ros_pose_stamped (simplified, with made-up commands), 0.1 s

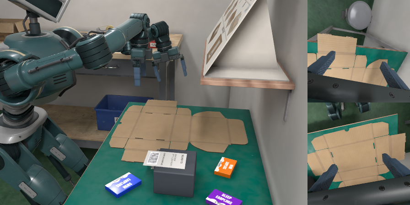R 416 27 185, 0 0 -100, 0 100 0, 110. L 520 222 132, 27 -4 -96, 96 -6 27, 110. Base. Camera 629 -1094 568, -13 91 -39, 99 14 -1
right_pose: {position: {x: 0.4157, y: 0.0267, z: 0.1852}, orientation: {x: 0.000, y: 1.000, z: 0.000, w: 0.000}}
right_gripper: {position: 0.1100}
left_pose: {position: {x: 0.5196, y: 0.2215, z: 0.1325}, orientation: {x: 0.721, y: 0.679, z: 0.085, w: 0.107}}
left_gripper: {position: 0.1100}
base: {forward: 0.0000, left: 0.0000, turn_left: 0.000}

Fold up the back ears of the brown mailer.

right_pose: {position: {x: 0.4157, y: 0.0266, z: 0.1846}, orientation: {x: 0.000, y: 1.000, z: 0.000, w: 0.000}}
left_pose: {position: {x: 0.5220, y: 0.2154, z: 0.1359}, orientation: {x: 0.731, y: 0.667, z: 0.095, w: 0.107}}
base: {forward: 0.0000, left: 0.0001, turn_left: 0.000}
